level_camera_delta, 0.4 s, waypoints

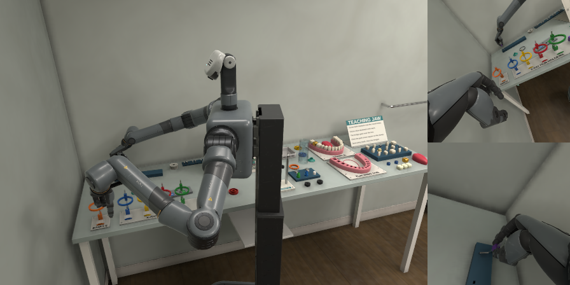R -598 825 1619, -2 99 -15, -99 1 16, 0, tips 14 36 123, 24 55 125, 6 44 66, -13 40 58. L -402 647 924, 0 100 0, 50 0 -87, 13, tips 17 -26 123, 25 -67 125, 6 -44 75, -13 -41 67. Base. Camera 1754, -2 40 92, 100 4 0

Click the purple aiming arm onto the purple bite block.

R512466490500505499501t506523491i498477489m500501497r500502499 L500500500500500500499t500500500i500500500m500500500r500500499 B500500500
